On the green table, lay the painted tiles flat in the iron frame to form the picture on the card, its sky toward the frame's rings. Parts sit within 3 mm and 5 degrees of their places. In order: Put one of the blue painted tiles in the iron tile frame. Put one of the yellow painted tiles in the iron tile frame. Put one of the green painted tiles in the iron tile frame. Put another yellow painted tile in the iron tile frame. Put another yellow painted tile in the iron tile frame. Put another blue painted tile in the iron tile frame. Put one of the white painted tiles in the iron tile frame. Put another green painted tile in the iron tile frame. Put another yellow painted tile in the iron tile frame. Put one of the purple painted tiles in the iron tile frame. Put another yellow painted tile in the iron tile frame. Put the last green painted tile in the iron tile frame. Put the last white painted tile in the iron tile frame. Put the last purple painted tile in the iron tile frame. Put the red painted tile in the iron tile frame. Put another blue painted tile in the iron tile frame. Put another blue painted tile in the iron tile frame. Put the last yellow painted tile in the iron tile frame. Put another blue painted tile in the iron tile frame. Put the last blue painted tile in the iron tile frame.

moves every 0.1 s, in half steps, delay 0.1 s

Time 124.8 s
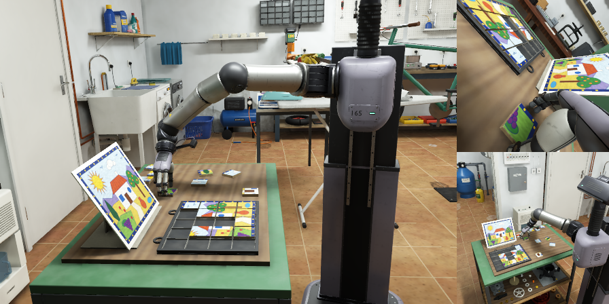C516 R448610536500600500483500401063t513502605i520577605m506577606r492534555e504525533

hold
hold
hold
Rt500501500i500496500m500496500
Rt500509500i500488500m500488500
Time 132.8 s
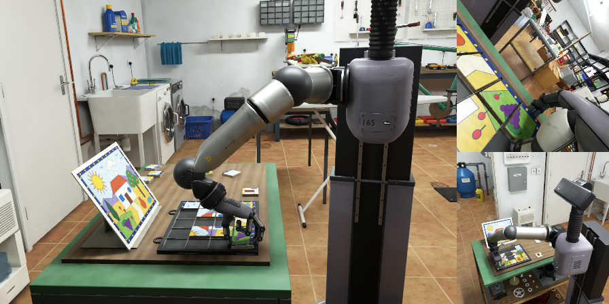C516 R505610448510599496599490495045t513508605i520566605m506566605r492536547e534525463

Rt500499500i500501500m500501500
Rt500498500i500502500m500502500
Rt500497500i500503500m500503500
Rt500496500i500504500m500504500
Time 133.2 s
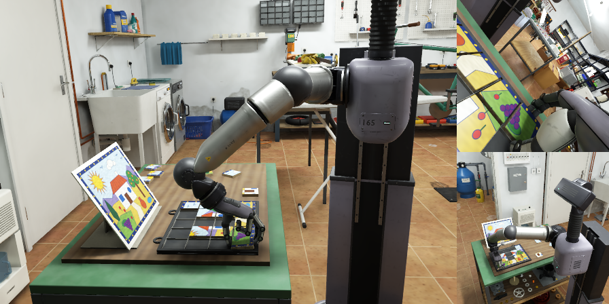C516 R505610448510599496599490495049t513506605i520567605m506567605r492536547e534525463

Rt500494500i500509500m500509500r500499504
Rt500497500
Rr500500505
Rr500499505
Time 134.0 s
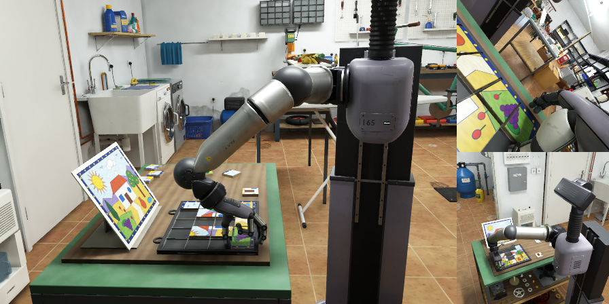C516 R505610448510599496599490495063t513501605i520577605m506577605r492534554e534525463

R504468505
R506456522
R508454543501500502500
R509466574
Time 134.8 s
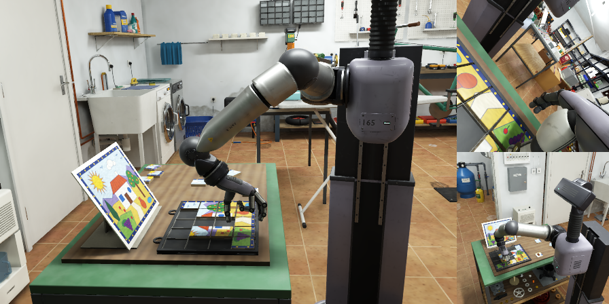C516 R507602464507600496600492495063t513501605i520577605m506577605r492534555e538515463

R519498653504500505500
R519498653504500505500
R519500653504500505500
R519500653504500505500
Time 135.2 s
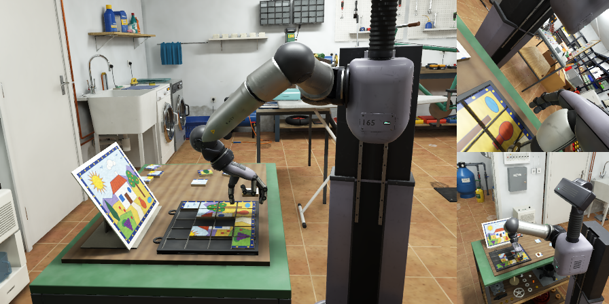C516 R509601490505600497600495494063t513501605i520577605m506577605r492534555e535512465

R519504650502500506500
R518512640504500505500
R517520626504500505500
R513524600504500505500
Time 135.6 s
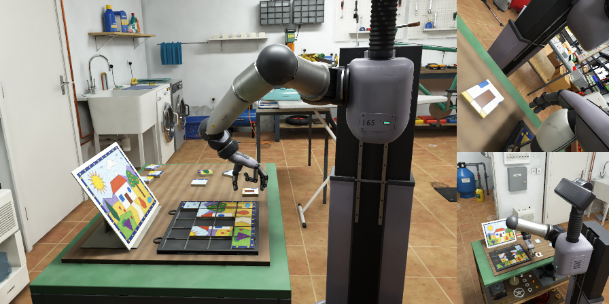C516 R512602515502600498600498494063t513501605i520577605m506577605r492534555e526514470

R509526574
R505518543
hold
hold
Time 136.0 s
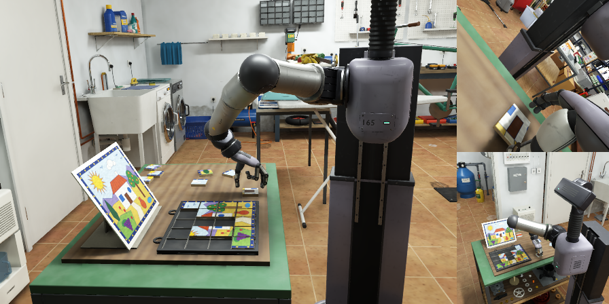C516 R513606529500600500600500494063t513501605i520577605m506577605r492534555e517519475

hold
hold
R503512500
R503524500
R503528500
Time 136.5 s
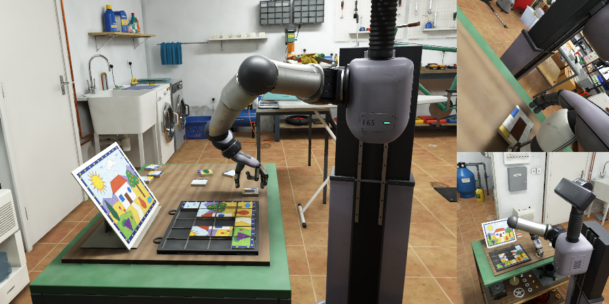C516 R513607530500600500600500494063t513501605i520577605m506577605r492534555e517519476

R503522500
hold
R503506500
hold
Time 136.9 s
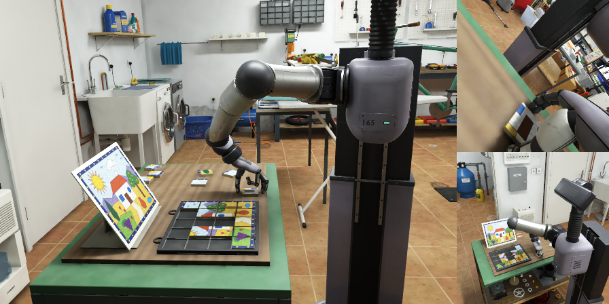C516 R514612530500600500600500494063t513501605i520577605m506577605r492534555e515522476

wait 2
Rt500504500i500497500m499496500
Rt500511500i500489500m500489500
Rt500508500i500493500m500492500
Rt500504500i500498500m500498500
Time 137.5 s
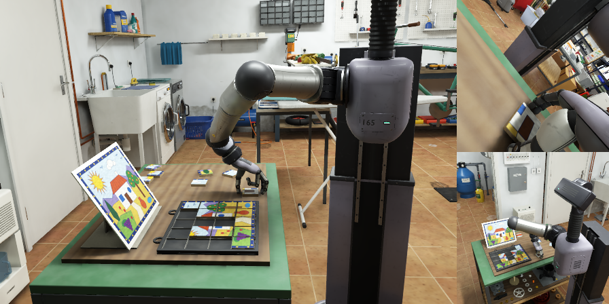C516 R514612530500600500600500494056t513505605i520574606m505574605r492534555e515522477

Rt500507500i500498500m500497499r500500498
Rt500510499i500496500m500496499
Rr500500497
Rt500511498i500494499m500493499
R502496499t501511499i500493499r500500498
R502486499m499492499r500500498
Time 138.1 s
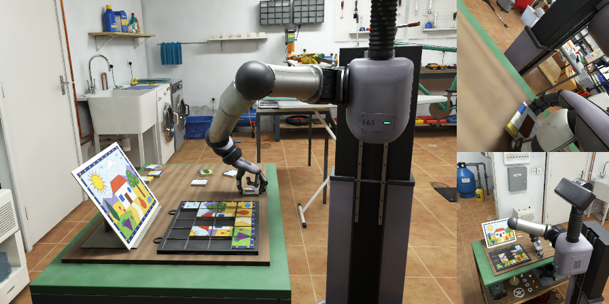C516 R514612530500600500600500494046t513511604i520569606m506569605r492534553e515522477

R502474499500502500500m499493499r500500498
R499464493501512502500t501512499r500500498
R495458485501524502500
R492458475500542503500i499495500m500494499r500500498
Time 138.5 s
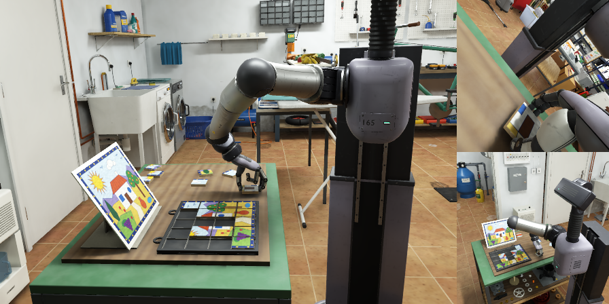C516 R514609530500600500600500492045t513510605i520568605m505568605r492534550e516520476

R490464467500558503500
R487474458500572503500
R485482452501580502500r500501499
R482490449503584503500
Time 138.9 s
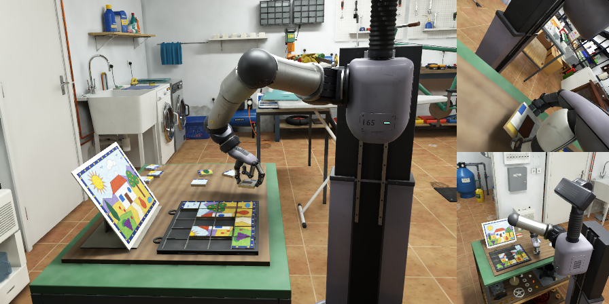C516 R512603525498600501593502463045t513510605i520568605m505568605r492534549e517515477

R481494448503586503500
R481496448503586503500
R481496448503586503500r500501499
R478498447503586503500
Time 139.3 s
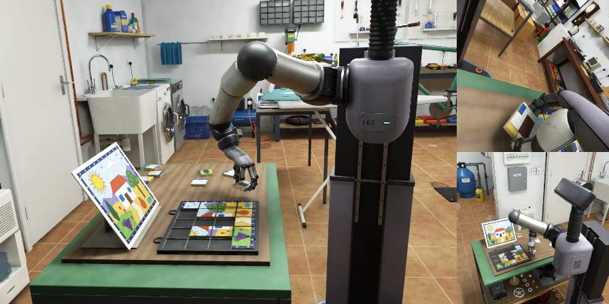C516 R508601516498600504563504422045t513510605i520568605m505568605r492535548e517511479

R474498449503586503500
R465498448501586502500
R457498447503586500500
R452498444503586500500
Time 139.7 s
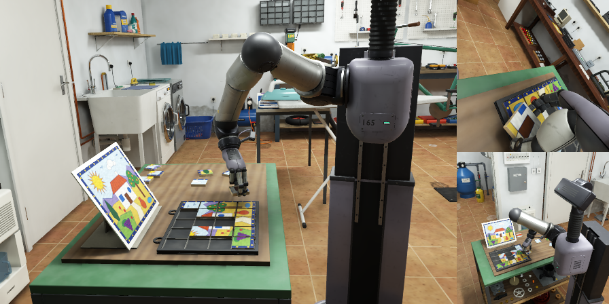C516 R503601507499600507517507402045t513510605i520568605m505568605r492536547e520506478

R450498443503586500500
R453498440503586500500
R459496438503586500500
R471496436504586499500
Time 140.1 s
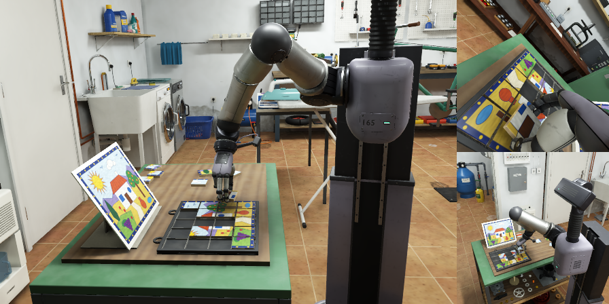C516 R495602497503600508467509406045t513510605i519568605m505568605r492536547e526501476

R482496436504588499500
R494498441503588497500
R505498448502586499500
R512498455502586499500
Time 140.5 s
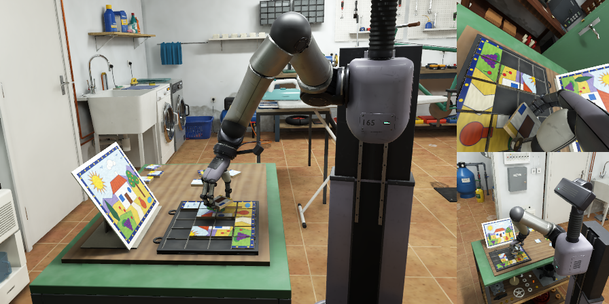C516 R491601487509599508425512435045t513510605i519568605m505568605r492536547e537496472

R515498463500584497500t499512499r499501500
R513504470500580497500
R510512475500570497500
R504520478500556497500
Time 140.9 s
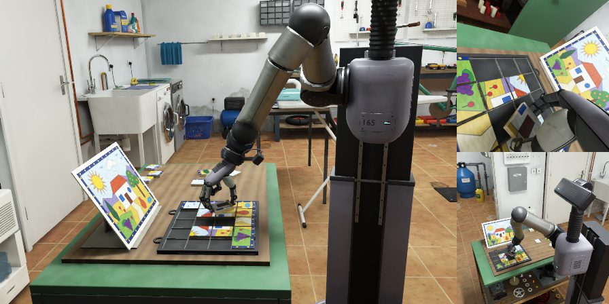C516 R493602480513599502403513479045t512510605i519568605m505568605r491536547e546493471

R501522480500542497500
R499516487502524499500
R500508494
hold
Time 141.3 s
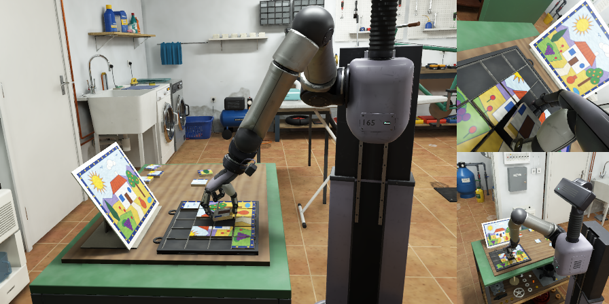C516 R493605476515599498401515507045t512510605i519568605m505568605r491536547e547494469

hold
Rt501512499
hold
R503504500
R503514500503500503500
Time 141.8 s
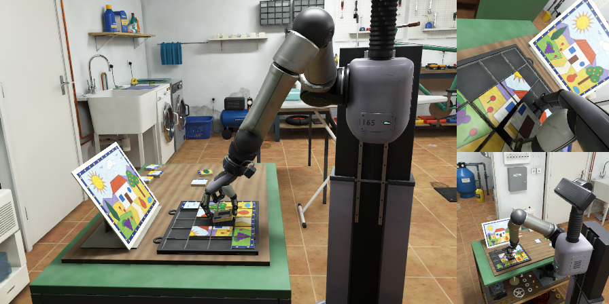C516 R493606476515599499401515508045t512510605i519568605m505568605r491536547e547495469

R504520499
R504518499
R503512500
hold
